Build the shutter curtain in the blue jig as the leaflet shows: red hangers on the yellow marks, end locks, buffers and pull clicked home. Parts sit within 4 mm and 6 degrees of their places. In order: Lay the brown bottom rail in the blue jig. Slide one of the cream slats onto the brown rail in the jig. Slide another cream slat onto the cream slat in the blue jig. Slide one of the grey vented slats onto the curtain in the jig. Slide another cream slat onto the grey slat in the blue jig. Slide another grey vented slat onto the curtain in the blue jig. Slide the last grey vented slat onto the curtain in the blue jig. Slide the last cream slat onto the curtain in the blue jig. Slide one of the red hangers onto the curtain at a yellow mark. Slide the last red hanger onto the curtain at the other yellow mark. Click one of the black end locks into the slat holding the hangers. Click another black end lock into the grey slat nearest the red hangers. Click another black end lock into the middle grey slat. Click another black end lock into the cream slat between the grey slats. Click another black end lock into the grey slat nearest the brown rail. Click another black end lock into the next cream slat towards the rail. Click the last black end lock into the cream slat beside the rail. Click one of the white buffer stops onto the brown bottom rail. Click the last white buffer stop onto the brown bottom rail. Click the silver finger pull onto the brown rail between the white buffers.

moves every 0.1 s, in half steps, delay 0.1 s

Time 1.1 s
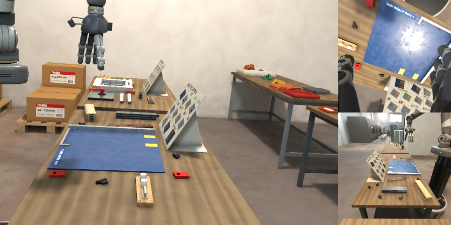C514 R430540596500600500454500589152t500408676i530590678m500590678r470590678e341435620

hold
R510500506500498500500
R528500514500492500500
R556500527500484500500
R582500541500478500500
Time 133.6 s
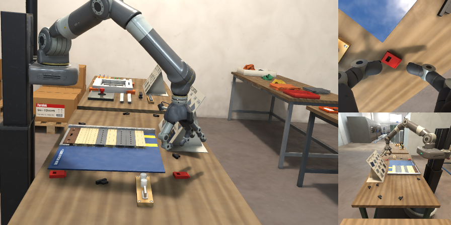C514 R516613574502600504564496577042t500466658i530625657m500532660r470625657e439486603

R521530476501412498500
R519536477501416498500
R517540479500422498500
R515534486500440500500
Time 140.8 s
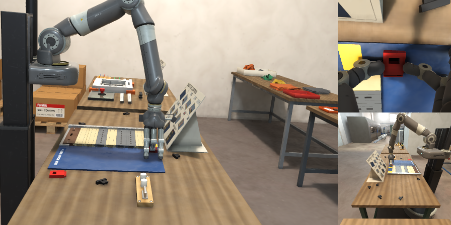C514 R491635626501600495512495401032t500470658i530607671m500525660r470606671e456478659

hold
R500500506
R499502513500498500500
R498502517
R498502517
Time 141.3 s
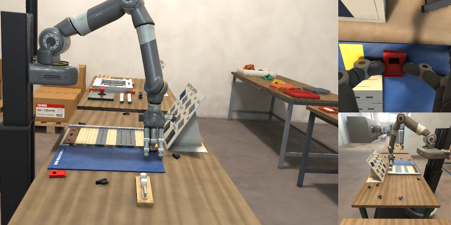C514 R491635628501600495513495401032t500470658i530607671m500525660r470606671e456478660

R499502513
hold
hold
R497502513
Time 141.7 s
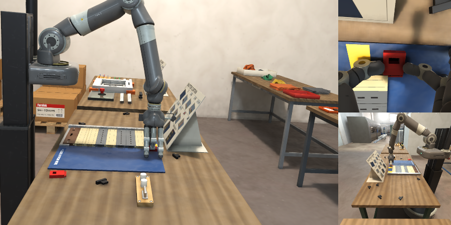C514 R491635630501600495513495401032t500470658i530607671m500525660r470606671e456477661

R496502526
R496502534
R495502536
R493502547
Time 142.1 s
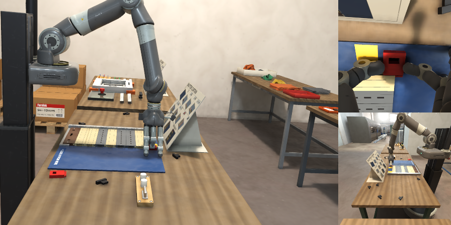C514 R490635635501600495513495401032t500470658i530607671m500525660r470606671e455477664

R494502559
R494502567
R494502565
R496502550
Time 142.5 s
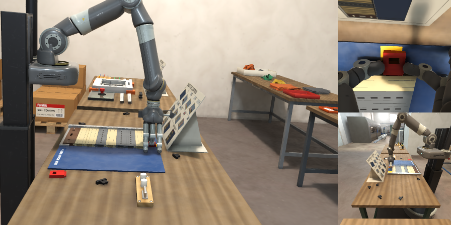C514 R489635647501600495513495401032t500470658i530607671m500525660r470606671e454476673

R498502532
R498502515
hold
hold
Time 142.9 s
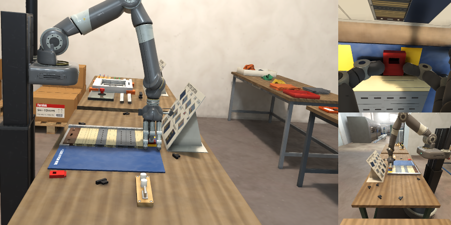C514 R488635655501600495513495401032t500470658i530607671m500525660r470606671e452476679

hold
Rt500501500m500498499
R500502502t500500499m500499500
Rt500498500m500502500
R500498500t500497500m500503500
R499488496t500495500m500505500
R501480487t500497500i500505497m500505500r500505497
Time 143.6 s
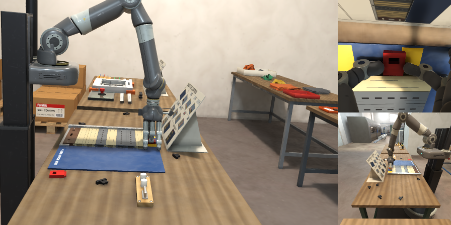C514 R488635655501600495513495401035t500469657i530607671m500527660r470606671e452476679

R501484463i500511492r500511492
R503492437i500512491r500513491
R506498416i500511491r500512491
R504502410i500508493r500508493
